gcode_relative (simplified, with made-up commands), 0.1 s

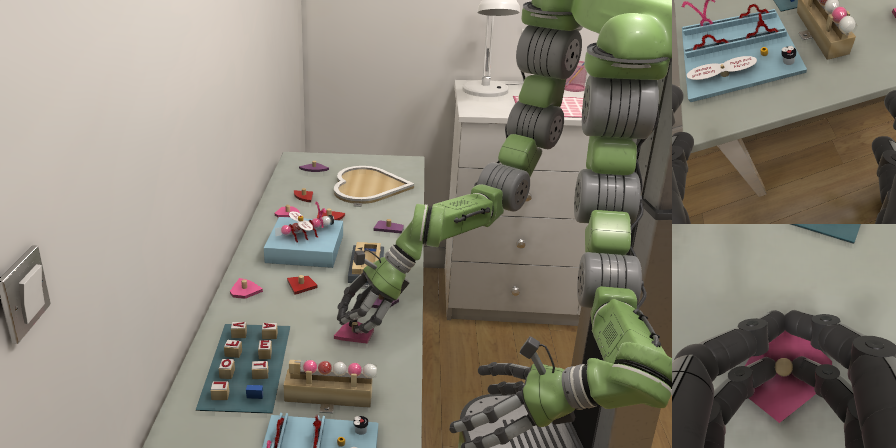R 555 175 38, 62 16 -77, 26 -97 0, 0, tips 18 -5 147, 18 7 146, -18 12 147, -18 -13 147. L 388 565 138, 76 -40 -52, -48 -88 -3, 126, tips 18 74 147, 18 -74 147, -18 -74 147, -18 74 147. Base. Camera 648 1430 899, -5 -89 -45, -100 6 -1

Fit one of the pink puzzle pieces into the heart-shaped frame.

T1 G91 G1 X-1.3 Y-6.1 Z13.6 A0.2 B0.1 C0.3 S0.0
